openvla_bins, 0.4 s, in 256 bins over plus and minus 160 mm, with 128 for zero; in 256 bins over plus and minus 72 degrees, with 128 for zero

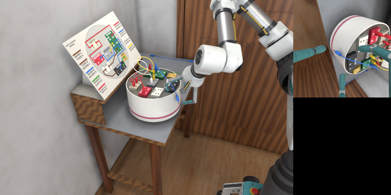R 140 -25 988, -19 33 93, -39 -89 24, 87, tips 0 -51 199, 43 25 200, -43 25 200. Base. Camera 1553, -7 -79 -61

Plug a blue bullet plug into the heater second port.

130 138 137 128 128 129 128 128 128 128 128 128 128 128 128 128 128 128 128
